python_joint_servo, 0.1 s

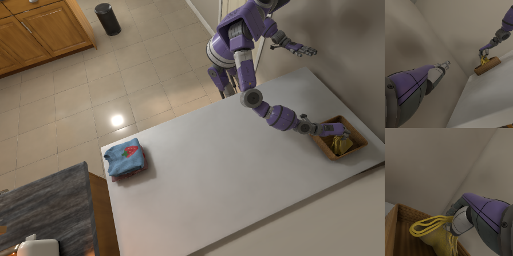R joints 60 42 -50 62 2 14 54, 682 -259 898, 65 28 -70, 65 27 71, 5, tips 16 39 123, 22 59 126, 4 59 127, -12 52 122. L joints -22 29 -1 125 -4 8 23, 346 182 876, 69 -26 -67, -63 24 -74, 29, tips 55 -104 74, 27 -144 97, 4 -153 102, -17 -145 97. Torso joints 468. Base. Camera 339 -979 1833, -32 35 -88, 84 53 -9
right.servo_j([1.053, 0.735, -0.880, 1.081, 0.040, 0.245, 0.936])
right.gripper.move(0.005)
right.move_thumb(0.016, 0.039, 0.123)
right.move_index(0.022, 0.059, 0.126)
right.move_middle(0.004, 0.059, 0.127)
right.move_ring(-0.012, 0.052, 0.122)
left.servo_j([-0.389, 0.509, -0.020, 2.177, -0.069, 0.137, 0.410])
left.gripper.move(0.029)
left.move_thumb(0.055, -0.104, 0.074)
left.move_index(0.027, -0.144, 0.097)
left.move_middle(0.004, -0.153, 0.102)
left.move_ring(-0.017, -0.145, 0.097)
torso.move(0.468)
base.move(0.000, 0.000, 0.000)

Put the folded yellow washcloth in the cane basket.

right.servo_j([1.017, 0.734, -0.842, 1.130, 0.043, 0.187, 0.912])
right.gripper.move(0.000)
right.move_thumb(0.019, 0.065, 0.112)
right.move_index(0.020, 0.040, 0.118)
right.move_middle(0.004, 0.049, 0.122)
right.move_ring(-0.012, 0.051, 0.122)
left.move_index(0.027, -0.143, 0.097)
left.move_middle(0.004, -0.152, 0.103)
left.move_ring(-0.018, -0.144, 0.098)
